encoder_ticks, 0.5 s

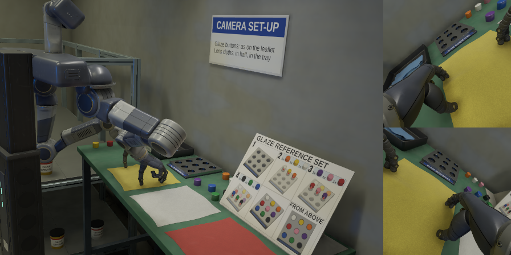R joints 70 73 -138 133 3 -74 107, 334 -205 17, 4 7 -100, 97 -26 2, 69, tips 15 5 124, 24 89 126, 6 89 126, -10 40 66, -22 39 59. L joints -32 2 -6 112 -11 -78 23, 388 -10 17, -1 -8 -100, -97 26 -1, 69, tips 15 -5 124, 24 -89 126, 6 -89 125, -10 -40 66, -22 -40 59. Torso joints 607. Base. Camera -525 -1304 627, 67 69 -26, 73 -68 6
2847,2878,482,3556,2080,1208,3268,69,15,5,124,24,89,126,6,89,126,-10,40,66,-22,39,59,1681,2075,1979,3328,1926,1158,2315,69,15,-5,124,24,-89,126,6,-89,125,-10,-40,66,-22,-40,59,607,0,0,2048

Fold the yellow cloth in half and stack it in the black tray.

2850,2874,474,3549,2072,1214,3270,65,15,10,125,24,86,126,6,85,125,-9,40,66,-21,39,60,1681,2071,1978,3320,1925,1169,2319,65,15,-10,125,24,-85,126,7,-85,126,-10,-40,66,-21,-39,60,607,0,0,2048
